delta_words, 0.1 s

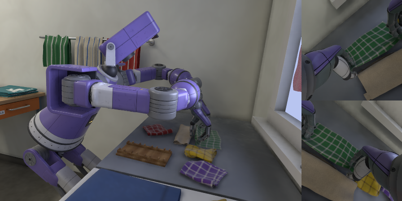R 234 340 853, -26 96 8, 92 27 -27, 25, tips 15 27 124, 21 67 125, 4 67 125, -12 67 122. L 284 340 1030, -26 96 8, -92 -27 27, 24, tips 15 -27 124, 21 -66 125, 4 -67 125, -13 -67 122. Base. Camera 1157, 1 21 98, 100 -6 0

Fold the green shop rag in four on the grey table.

R left 1 up 1 near 1 open 8t500494500i500506500m500506500r500506500 L right 1 up 1 near 1 tipaway 0 open 8t500506500i500494500m500494501r500494500
